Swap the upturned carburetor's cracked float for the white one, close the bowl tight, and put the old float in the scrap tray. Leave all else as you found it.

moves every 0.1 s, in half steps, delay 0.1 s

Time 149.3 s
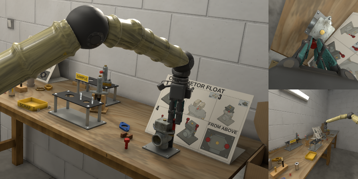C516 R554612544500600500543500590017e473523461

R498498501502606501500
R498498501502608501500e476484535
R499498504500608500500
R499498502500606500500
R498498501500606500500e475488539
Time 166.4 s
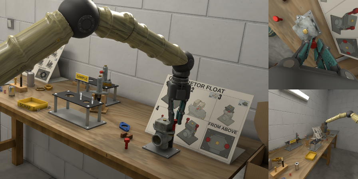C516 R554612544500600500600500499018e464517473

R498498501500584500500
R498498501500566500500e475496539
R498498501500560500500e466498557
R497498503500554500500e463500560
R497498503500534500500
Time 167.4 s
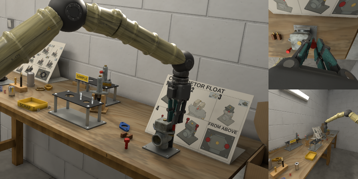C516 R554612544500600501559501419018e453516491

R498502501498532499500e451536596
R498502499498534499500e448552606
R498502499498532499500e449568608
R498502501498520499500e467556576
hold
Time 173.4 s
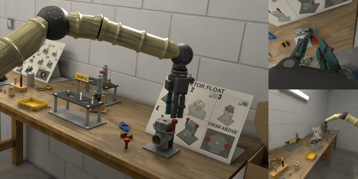C516 R551604544500600500538500408034e436526518

R447502504500402500500e484428446
R446506502500398500500e502422419
R447510504500396500500e505432421
R447510504499396502500e500450440
R446514506498398501500e499460452
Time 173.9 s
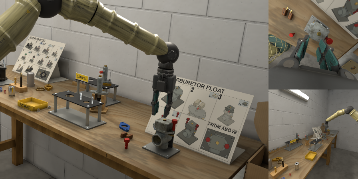C516 R538606545501600500597500474034e433507502

R449518505500398500500e501466451
R450520501500398500500e508470448
R450522501499398502500
R451524503499398502500
R453526504500398500500
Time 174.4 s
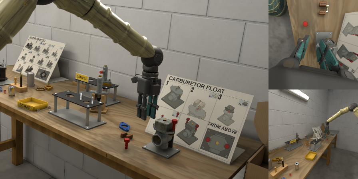C516 R523611546500600500575500566034e434497488

R456528502500398500500
R458532501499396502500
R462538502499396502500e545508444
R466542503500402500500e541512457
R475544501500412500500e537516473
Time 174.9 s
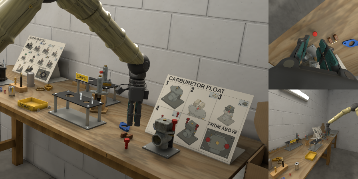C516 R511620546500600500485500599034e442496474

R483542502500432500500
R494536500500466500500
R498526499500490500500
R498514499
R498506501
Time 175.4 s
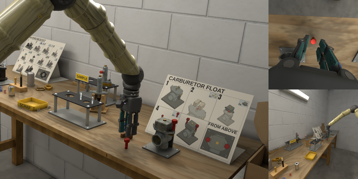C516 R508630546500600500439500579034e449500470

R500502500
hold
hold
hold
R500508500
R500518500
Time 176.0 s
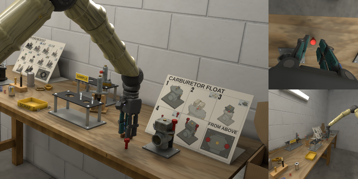C516 R508631546500600500439500579034e450500470

R500528500
R500530500
R500526500
R500516500
R499508502
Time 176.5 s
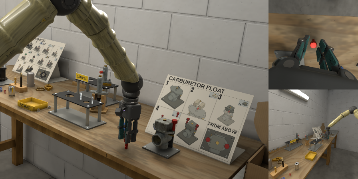C516 R508638546500600500439500579034e452503473

R499504502
hold
R500500500500500500476
R498500499
hold
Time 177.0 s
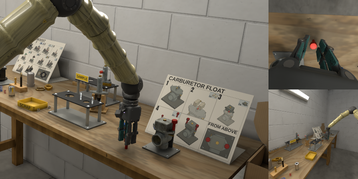C516 R508639546500600500439500579033e452504473

hold
hold
hold
R500486500500494500500
R502470501500482500500
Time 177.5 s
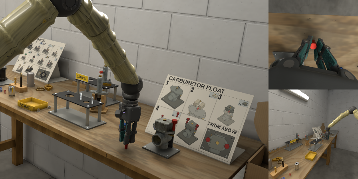C516 R508639546500600500439500579018e452504473

R504458501500450500500
R508454502500416500500
R513454506500400500500e544518431
R517454507500396500500e547526434
R521454508500394500500e545530442
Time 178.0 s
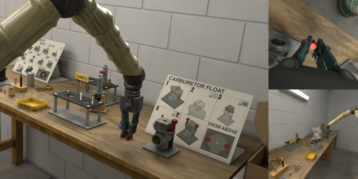C516 R510629547500600500406500533018e458505461

R522456510500392500500e545534450
R524458511499392498500e543538458
R526460511501394498500
R528462510500396500500
R530464512500398500500
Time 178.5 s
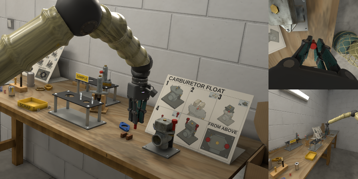C516 R516616550500600500423500437018e470514448

R529466514500400500500
R529470514501400498500e534548489
R530470512501402498500e534552489
R532472511500402500500e540566490
R533472515500400500500e553594490
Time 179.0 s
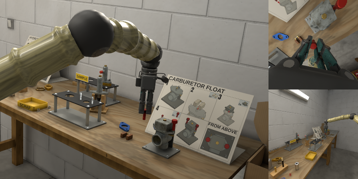C516 R525607553500600500508500400018e478526444

R535474516501400498500e557614497
R536480514501410498500e542598507
R534486512501428498500e521556520
R522496512499452498500e507524521
R506512508498478499500e503512513
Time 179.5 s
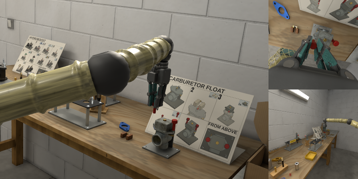C516 R535600557500600501581501441018e489549445

R501520502
R500516500
R498508499
R498502501
hold
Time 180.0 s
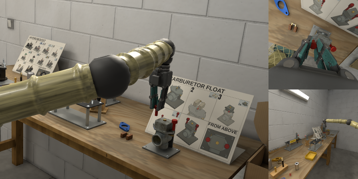C516 R536604557500600500586500449018e490551447

hold
hold
R498510501
R497522503
R499528502
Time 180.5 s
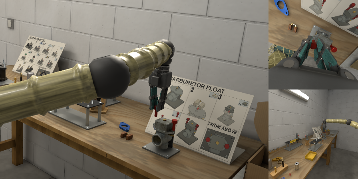C516 R536605558500600500586500449018e490552447

R500528500
R500522500
R498516499
R498510501
R498508501
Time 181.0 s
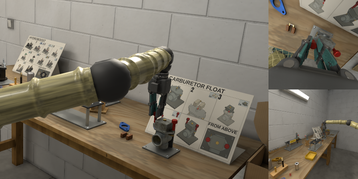C516 R536612558500600500586500449018e491554446

hold
hold
R498504501
R498504501502506501500
R499504502502542501500e501500498
R499504502499582502500e498496501
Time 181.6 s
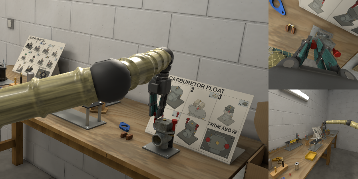C516 R536612558500600500585500447018e491554446

R498506501499600502500e492476506
R498504501500604500500e483458508
R498504501500604500500
R498504501499602502500
R498504501499602502500e490478508
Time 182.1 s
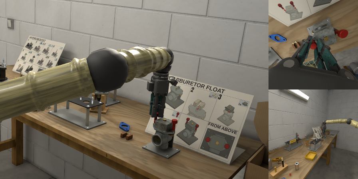C516 R536612558500600500513500401018e488547447

R498504501500604500500
R498504501502604501500e490476506
R498504501501602502500
R497504503499604502500e489480509
R497504503500606500500
